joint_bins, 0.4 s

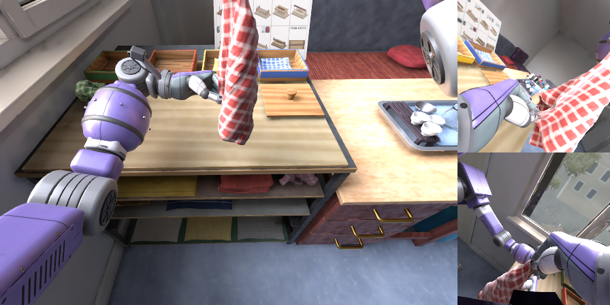R joints 129 13 -42 54 106 -105 -42, 550 -15 377, -10 16 -98, -14 97 18, 0, tips 15 56 121, 23 57 127, 3 46 122, -13 47 122. L joints 83 10 -14 60 98 -91 9, 569 1 168, -66 -73 -21, -74 67 0, 0, tips 13 -48 122, 23 -50 126, 3 -47 126, -13 -47 122. Torso joints 298. Base. Head 0 50. Camera 196 -1 435, 64 0 -77, 0 -100 0

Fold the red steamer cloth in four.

128 129 128 129 128 128 128 0 128 128 128 128 128 128 128 128 128 128 128 128 128 128 128 129 128 128 129 0 128 128 128 128 128 128 128 128 128 128 128 128 128 135 163 108 128 128
